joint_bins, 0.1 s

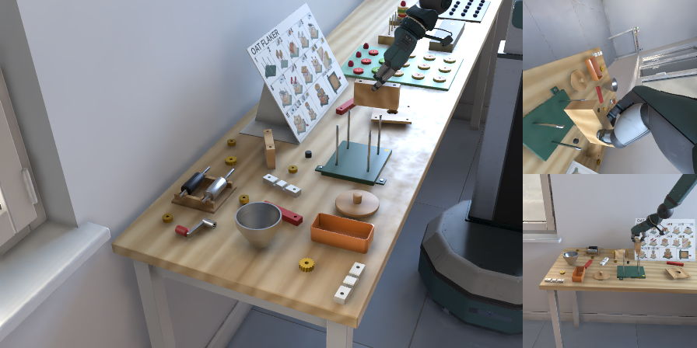R joints 37 37 111 -15 -45, 532 -374 225, -2 -51 -86, 100 -5 1, 8, tips 16 30 124, 16 61 126, 6 45 63. Torso joints 756. Base. Camera 1866 -68 849, -76 -36 -54, -40 91 -5

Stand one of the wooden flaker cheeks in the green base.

128 128 128 128 128 0 128 128 128 128 128 128 128 128 128 128 146 128 125
